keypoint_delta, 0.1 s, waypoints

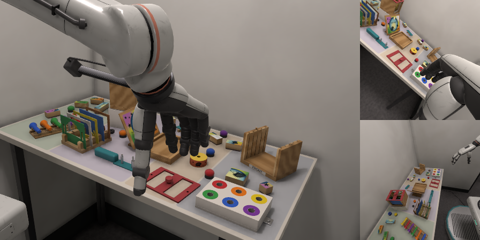R -22 329 559, 0 100 0, 39 0 92, 136, tips 21 -16 175, 30 148 177, 6 149 178, -18 150 173, -40 147 146. Base. Camera 581, 2 39 92, 100 -5 0

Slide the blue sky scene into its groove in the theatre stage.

R501501503499499499499500499t500500500 B545504479
